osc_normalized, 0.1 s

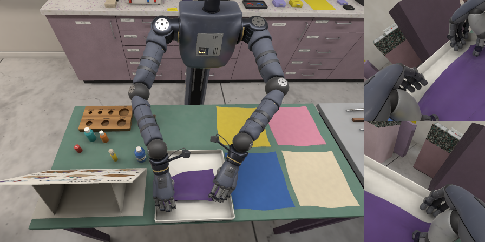R 771 -200 30, 14 19 -97, 99 -1 14, 40, tips 14 19 124, 21 74 125, 4 74 125, -13 75 121, -28 76 109. L 740 -34 41, 15 -26 -95, -90 37 -24, 58, tips 15 -11 124, 21 -83 125, 4 -83 125, -13 -84 122, -28 -86 110. Base. Camera 978 -198 826, -59 6 -80, 6 100 3

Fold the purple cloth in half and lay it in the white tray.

[0.000, 0.000, 0.000, 0.000, 0.000, 0.000, 0.16, 0.000, 0.000, 0.000, 0.000, 0.000, 0.000, 0.000, 0.000, 0.000, 0.000, 0.000, 0.000, 0.000, 0.000, 0.000, -0.017, 0.004, 0.003, 0.005, 0.005, -0.074, -0.24, 0.000, 0.000, 0.000, 0.000, 0.000, 0.000, 0.000, 0.000, 0.000, 0.000, 0.000, 0.000, 0.000, 0.000, 0.000, 0.000, 0.000, 0.000]
